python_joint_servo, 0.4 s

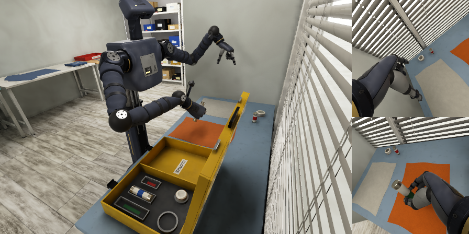R joints 52 37 -79 117 -133 47 -81, 415 55 140, -33 73 -60, 93 11 -36, 13, tips 15 26 124, 15 62 125, 7 45 63, -10 42 56, -22 42 51. L joints 14 66 21 121 69 -98 20, 438 427 346, 0 0 -100, -100 0 0, 72, tips 15 12 123, 15 -106 124, 6 -44 75, -10 -40 66, -21 -39 60. Torso joints 752. Base. Camera 822 -791 622, -50 72 -48, 84 54 -7
right.servo_j([0.905, 0.642, -1.380, 2.040, -2.327, 0.823, -1.410])
right.gripper.move(0.013)
right.move_thumb(0.015, 0.026, 0.124)
right.move_index(0.015, 0.062, 0.125)
right.move_middle(0.007, 0.045, 0.063)
right.move_ring(-0.010, 0.042, 0.056)
right.move_little(-0.022, 0.042, 0.051)
left.servo_j([0.247, 1.149, 0.373, 2.107, 1.207, -1.717, 0.349])
left.gripper.move(0.072)
left.move_thumb(0.015, 0.012, 0.123)
left.move_index(0.015, -0.106, 0.124)
left.move_middle(0.006, -0.044, 0.075)
left.move_ring(-0.010, -0.040, 0.066)
left.move_little(-0.021, -0.039, 0.060)
torso.move(0.752)
base.move(0.000, 0.000, 0.000)

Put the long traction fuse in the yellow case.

right.servo_j([1.020, 0.800, -1.363, 2.119, -2.244, 1.089, -1.336])
right.gripper.move(0.000)
right.move_thumb(0.017, 0.042, 0.120)
right.move_index(0.018, 0.047, 0.120)
right.move_little(-0.021, 0.041, 0.051)
left.servo_j([0.246, 1.148, 0.375, 2.108, 1.207, -1.717, 0.348])
left.move_index(0.016, -0.106, 0.124)
left.move_middle(0.006, -0.043, 0.075)
left.move_ring(-0.010, -0.041, 0.066)
left.move_little(-0.021, -0.040, 0.061)
